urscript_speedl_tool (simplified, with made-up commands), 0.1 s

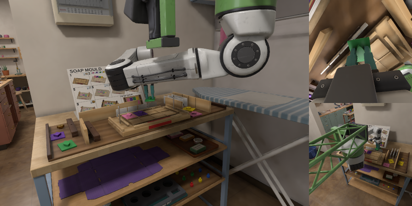R -36 218 950, 4 100 4, 100 -3 -7, 21. Base. Camera 1162, -1 26 97, 100 5 0

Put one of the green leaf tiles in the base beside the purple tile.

speedl(in_tool([-0.179, -0.035, 0.066, -0.01, 0.16, -1.56]), a=5)
rq_move(254)
set_base([0.000, 0.000, 0.00])
